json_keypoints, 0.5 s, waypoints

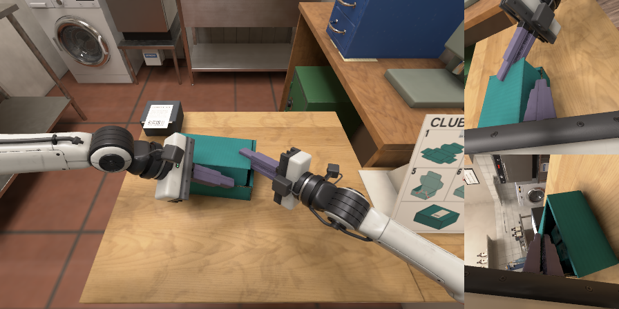R 485 -33 115, 68 68 -25, -36 2 -93, 6. L 407 12 105, 16 -71 -68, -97 2 -25, 0. Base. Head 0 52. Camera 145 0 547, 62 0 -78, 0 -100 0
{"right": {"points": [403.2, -115.4, 145.3, 489.9, -33.5, 127.2, 480.6, -33.0, 103.2]}, "left": {"points": [388.2, 97.3, 186.6, 397.7, 12.1, 102.1, 417.1, 11.6, 107.1]}, "base": [0.0, 0.0, 0.000], "head": [0.001, 0.902]}

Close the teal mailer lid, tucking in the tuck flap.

{"right": {"points": [400.3, -115.8, 138.3, 485.6, -33.2, 118.7, 478.8, -33.0, 99.9]}, "left": {"points": [388.7, 98.2, 187.6, 398.9, 12.8, 103.3, 418.3, 12.4, 108.4]}, "base": [0.2, -0.1, 0.000], "head": [0.000, 0.901]}
